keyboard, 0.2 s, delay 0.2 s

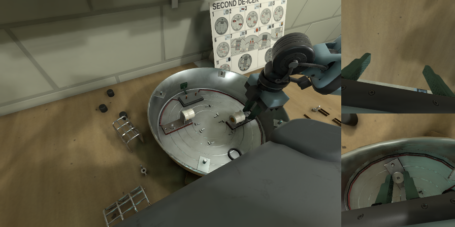R 267 371 297, 0 100 0, 18 0 -98, 22. L -465 263 -58, 1 100 0, 90 -1 43, 110. Base. Head -26 52. Camera 412, 0 78 62, 100 0 0

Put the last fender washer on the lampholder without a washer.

R> f3 x22
